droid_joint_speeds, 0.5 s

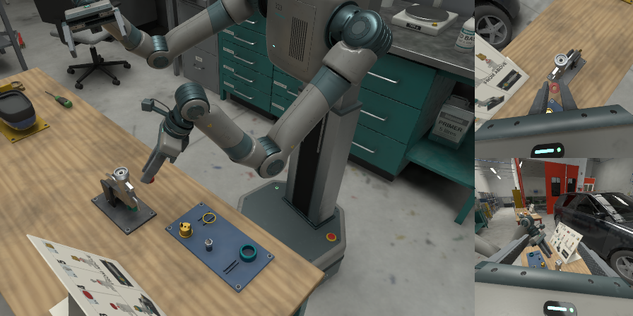R joints 51 27 -4 96 -81 85 -24, 670 -161 464, 22 96 -19, 96 -25 -15, 128. L joints 38 -5 -6 107 13 -115 165, 697 99 203, 45 -27 -85, -51 -86 0, 26. Torso joints 787. Base. Camera 921 822 889, -44 -61 -66, -82 58 1

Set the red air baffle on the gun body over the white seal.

[0.00, 0.00, 0.00, 0.00, 0.00, 0.00, 0.00, 0.00, 0.18, -0.11, -0.03, -0.36, -0.01, 0.15, -0.11, 0.84, 0.000, 0.000, 0.000, 0.000]
